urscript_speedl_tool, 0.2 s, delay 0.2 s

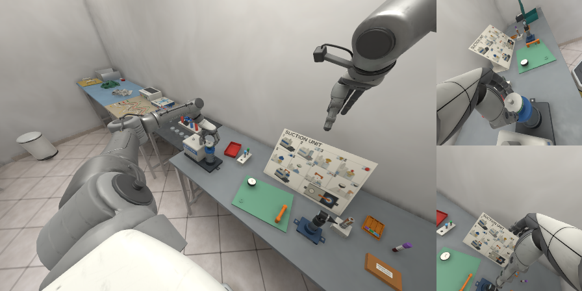R 325 212 377, 0 100 0, 65 0 76, 104, tips 9 -10 133, 25 112 135, 7 113 135, -11 113 131. L -52 560 677, -1 100 -4, -98 0 20, 40, tips 14 -21 134, 26 -78 135, 7 -76 134, -11 -47 60. Base. Camera 742, 0 65 76, 100 0 0

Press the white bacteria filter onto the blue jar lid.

speedl(in_tool([0.000, 0.000, 0.000, 0.00, 0.00, 0.00]), a=5) # right
rq_move(0) # right
set_thumb([0.000, 0.000, 0.000]) # right
set_index([0.000, 0.000, 0.000]) # right
set_middle([0.000, 0.000, 0.000]) # right
set_ring([0.000, 0.000, 0.000]) # right
speedl(in_tool([0.000, 0.000, 0.000, 0.00, 0.00, 0.00]), a=5) # left
rq_move(194) # left
set_thumb([-0.020, 0.150, 0.085]) # left
set_index([0.011, -0.084, 0.030]) # left
set_middle([0.005, -0.065, 0.030]) # left
set_ring([0.000, 0.000, 0.000]) # left
set_base([0.000, 0.000, 0.00])
